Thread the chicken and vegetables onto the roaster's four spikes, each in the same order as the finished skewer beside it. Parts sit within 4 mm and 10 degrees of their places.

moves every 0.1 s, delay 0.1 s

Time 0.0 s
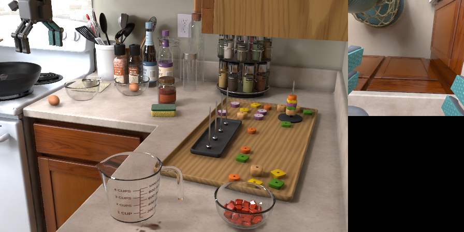C520 R398561561500600500554500584112e362528449

hold
R500498500
R500492500e500492500
R500485500e500484500
R499479500e500479500
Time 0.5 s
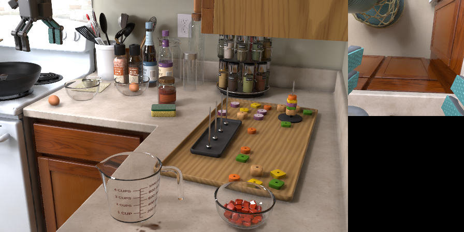C520 R399558561500600501554500584112e362527449

R499474500e499478501
R500474500e499478501
R500479500e500479500
R501479500e500479500
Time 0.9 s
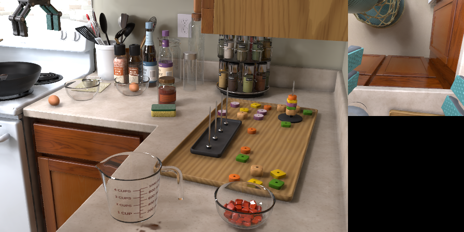C520 R398548561500600501554500584112e362518449

R500479500e500479500
R500479500e500479500
R500480500e500479500
R500479500e500479500
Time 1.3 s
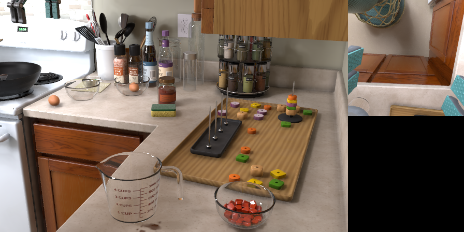C520 R398539561500600500554500584112e362509449

R500480500e500480500
R500484500e501481499
R500491500e502485498
hold
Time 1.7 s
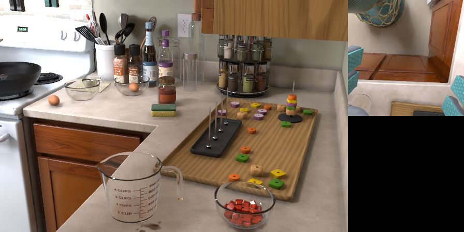C520 R398531561500600500554500584112e362500449

hold
hold
hold
hold
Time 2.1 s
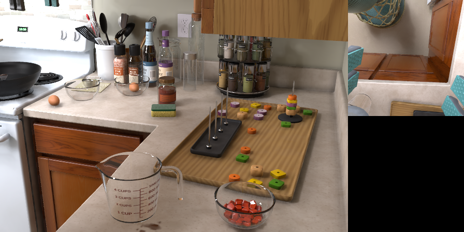C520 R399531561500600500554500584112e362498449

hold
R501500499500501500500
R503500498500503500500
R505501496499506499500
R508501494499508499500
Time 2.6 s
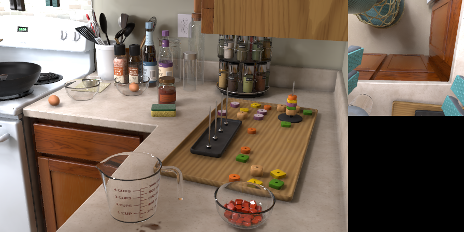C520 R399531560500600500556500583112e362498448

R510502492499510498500e499500497
R512502490499512498500e500501496
R514503488499515498500e498499495
R516503486498517497500e496498495
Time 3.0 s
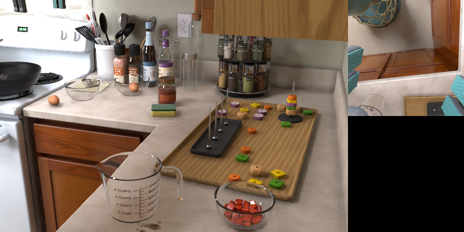C520 R404532556502600498569500572112e361498447

R518503484498519497500e496498495
R520503482498521497500e496498494
R521503478498523496500e495497492
R522504476498524495500e494497491
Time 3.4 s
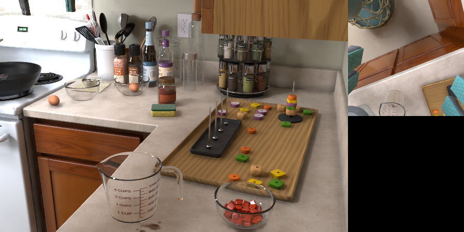C520 R412534549505600494588498548112e360497445

R523503474498526495500e494497492
R524503472498528494500e494497491
R524503470498529494500e494497490
R524503467499530493500e493497490
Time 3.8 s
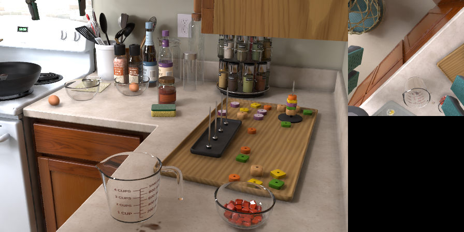C520 R422535537510599489599492510112e357496441

R525503464499531492500e492497490
R525502462499532492500e492496490
R525501459499533492500e492496490
R523501458498534491500e492496490
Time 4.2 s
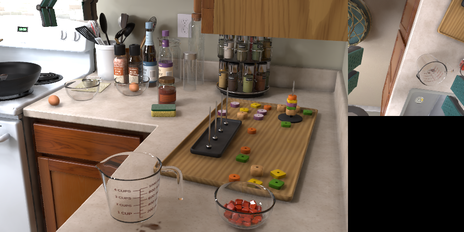C520 R433537521513598482591481463112e354495436

R522501456498534490500e492497489
R521501454499534490500e491497489
R520501453499534490500e490497489
R518500451499534489500e490497488
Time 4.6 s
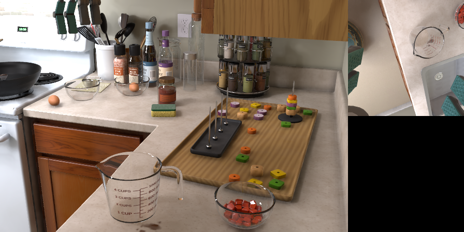C520 R443537501514595473557470424112e351494432

R516500450499534488500e490498488
R514500449499534488500e490498488
R513499449499533488500e491497489
R511499450499532488500e491497490
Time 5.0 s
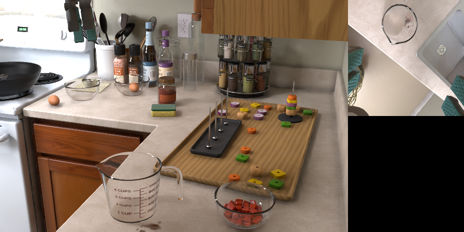C520 R449538479514593465507464407112e347493426

R509499450498532487500e491498490
R507499451498531487500e491499490
R506499452498530488500e491498490
R504499454499528488500e491498490
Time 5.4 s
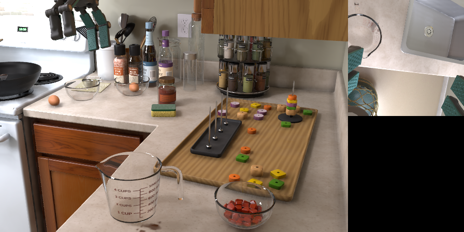C520 R453537457513589457456466417112e343492421

R502499455498527488500e491499491
R500499456498525488500e491499491
R500498459498524489500e492499492
R499499462498522490500e493499493
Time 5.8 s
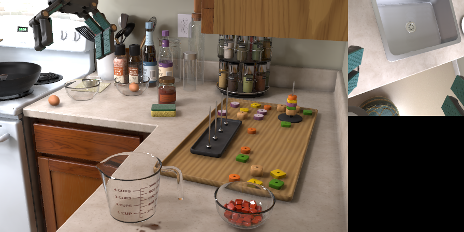C520 R454537438509587451422476442112e339492417

R498500465498521490500e493499493
R497499467498519491500e493499493
R497499469498517492500e494500494
R498500473498515492500e495500495
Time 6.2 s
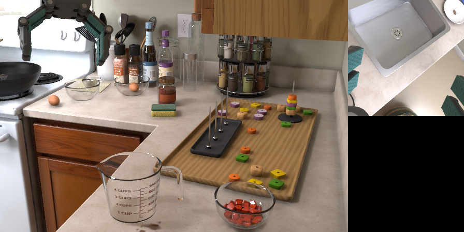C520 R452537422506584447406487469112e336491413

R498500477498513493500e495500495
R497499480498511494500e496500496
R497499483498510495500e497500497
R497500487499508496500
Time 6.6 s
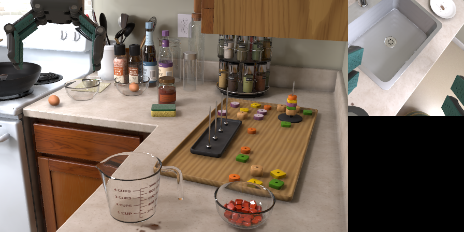C520 R451537412503583444401496489112e334491411

R498500490499506497500
R499500494
R500499498500501499500
hold
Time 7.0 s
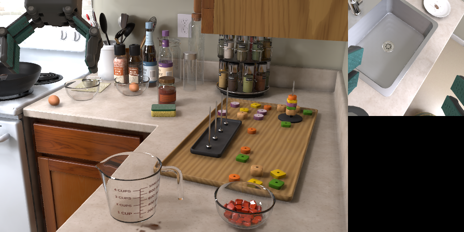C520 R451537408502582443400500496112e333491410

R500500500
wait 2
B500500501
B500500506
B500500514
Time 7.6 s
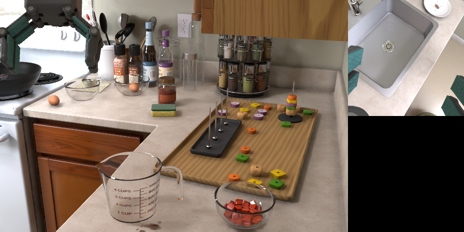C520 R451537408503582443400500496112e333491410

B500500523
R501500502 B500500531
B500500538
B500500545
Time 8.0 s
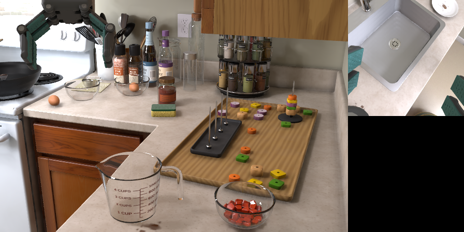C520 R457537418506582443401500490112e340491412

B500500552
R501500502 B500500558
B500500563
B500500569
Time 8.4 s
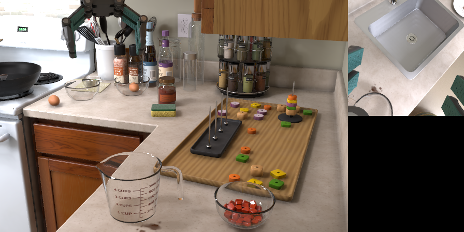C520 R470537443515582445403500475112e354491420

B500500572
R500499501 B500500576
B500500579
B500500581
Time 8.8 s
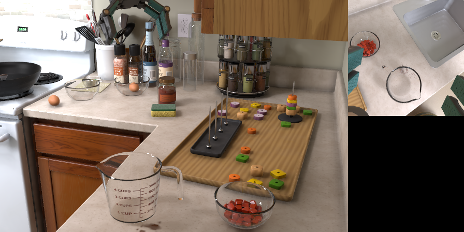C520 R481537482526582449411500454112e373491434

R499500501 B500500582
B500500584
B500500583
B500500583
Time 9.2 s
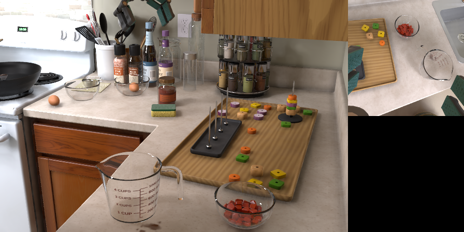C520 R483537528538582457425500434112e390491455

B500500581
B500500578
B500500574
B500500570
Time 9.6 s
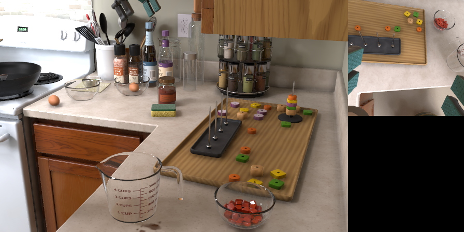C520 R473537572547582468443500418112e402491479

B500500566
R500500500 B500500560
B500500554
R500500499 B500500548
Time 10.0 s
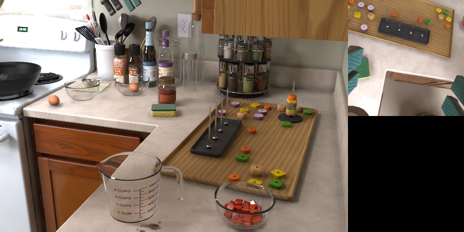C520 R458537605553582478461500408112e406491500

B500500541
R500499499 B500500534
R500499499 B500500525
B500500517
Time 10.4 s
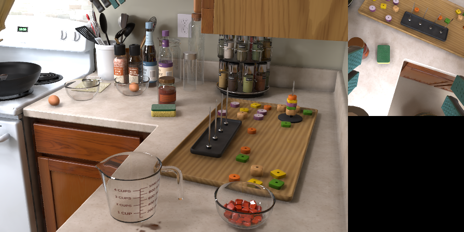C520 R445537625555582485473500404112e407491513

R501500498 B500500510
B502500502
B510500493
B522500484
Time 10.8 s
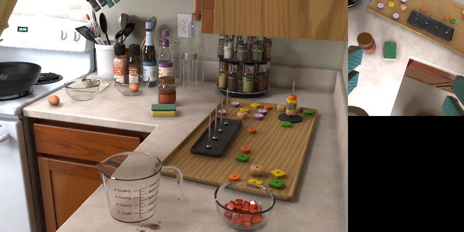C520 R442537629556582487476500403112e408491517

R503502502 B533499476
R504502501 B543499468
R502500499 B552498463
B559498459
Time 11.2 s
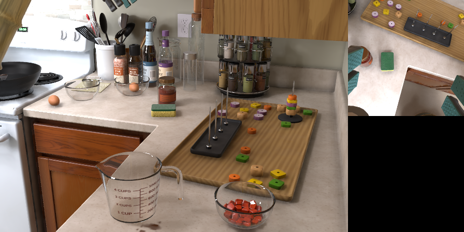C520 R460537628555582483470500405112e418491518

B563498457
R501501500499501500500 B565497455
B565497454
B561498458
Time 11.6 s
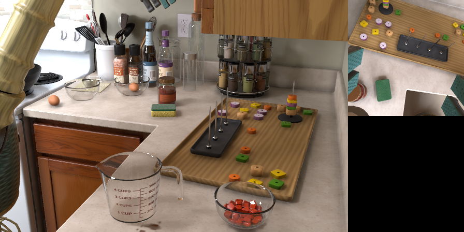C520 R495537622552582475457500410112e439491519

B555498462
R498499501 B548498466
B540499473
B528499482
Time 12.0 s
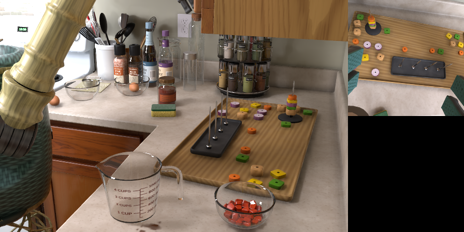C520 R526537613548582469446500416112e457491517

R497499502 B515500489
hold
hold
hold
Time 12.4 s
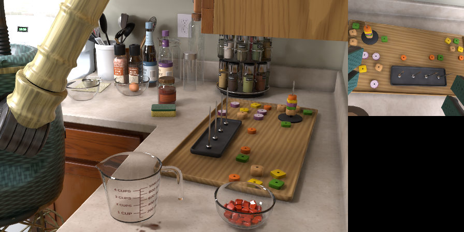C520 R535537610547582467443500418112e464491517

hold
hold
hold
R501506501500500500460
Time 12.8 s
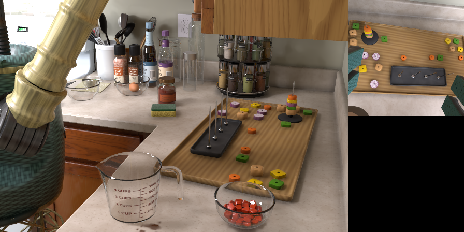C520 R535537610547582467443500418112e463491517

R505515501500501500460
R511527502501502501460
R514536503501502501460
R516542503501502501467
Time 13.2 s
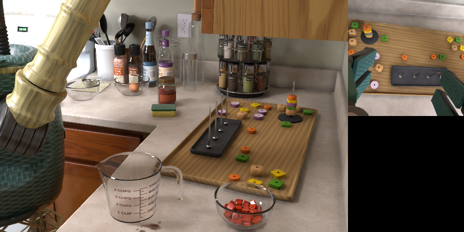C520 R537543610546582467442500418075e466493518

R516544504501502501500
R516544504501503501500
R516545504501503501500
R516544504501502501500
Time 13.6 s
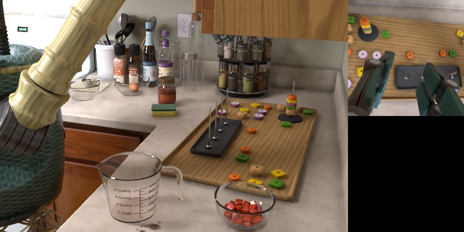C520 R544562612544583466439500421043e473498521

R515544503501502501500
R516544503501503501500
R516544504501503501500
R516544504501502501500
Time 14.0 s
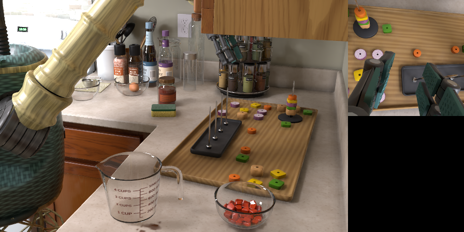C520 R551582613541584466436500423043e481506526

R516544503501502501500
R516543503501502501500
R516544504501502501500
R515543504501503500500
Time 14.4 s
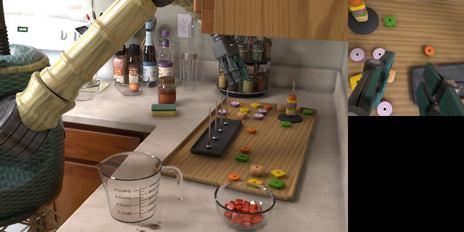C520 R558601615538586465433499426043e489514531

R514539503501502500500
R510529502501501501500
R506518501501501500500
R503508501
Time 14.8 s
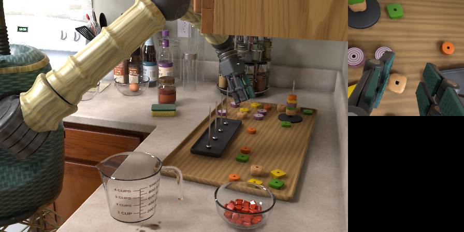C520 R564618616536586465431499428043e496523535

hold
hold
hold
hold
hold
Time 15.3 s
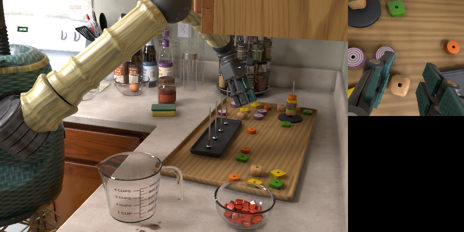C520 R565620616536586465430500428043e497524536

hold
R499499501
hold
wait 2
R501505499
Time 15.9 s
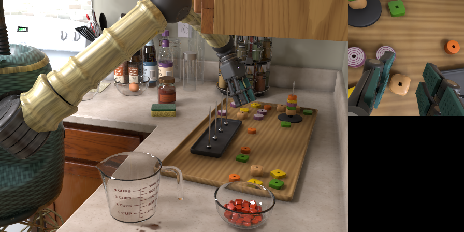C520 R565620617536586465430500428043e496524536

R502512499500501501500
R502521499
R501525499500501500500
R500521499
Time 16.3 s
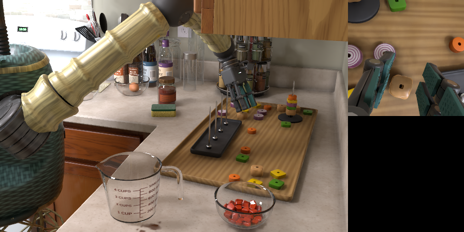C520 R566626616535587465429499429043e498527537

R499514500
R499508500
hold
hold
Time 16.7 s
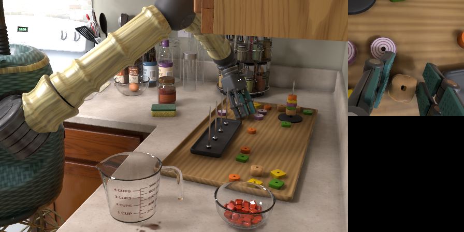C520 R566632616535587464429500429043e500530538

R500499500500500500487
hold
hold
hold
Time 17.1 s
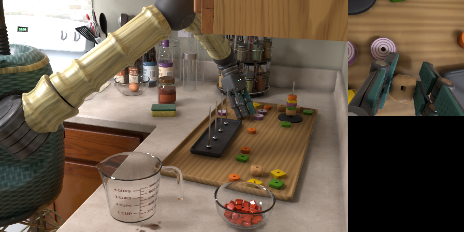C520 R566632616535587464429500429033e500530538

R499499500
R499494500
R500485500
R500472499
R499460497
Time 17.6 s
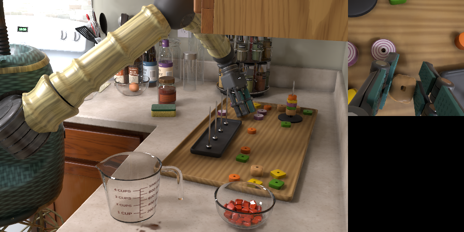C520 R566629616535587464429500429032e499528538

R497452490500499500500
R495451482500497500500
R493457471500495500500
R491464461500494500500
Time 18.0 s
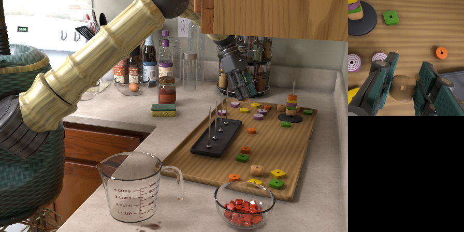C520 R565610612536587465431500428032e494519530

R489475454500493500500
R488483450500492501500
R488489448500492501500
R488490447500492500500e489492437
